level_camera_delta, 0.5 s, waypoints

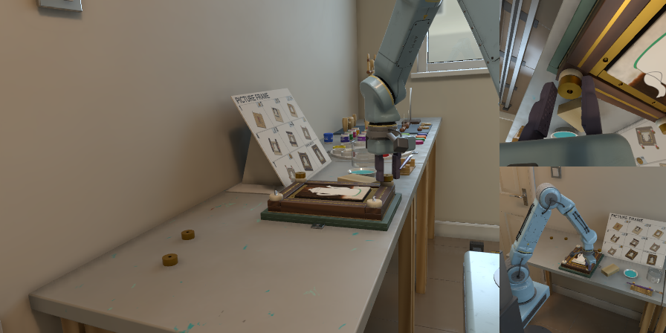R 288 238 935, -1 100 0, -95 -1 -33, 32. Base. Camera 304, -1 20 98, 100 7 0

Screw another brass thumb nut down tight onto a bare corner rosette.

R513499491500368499500 B500500500
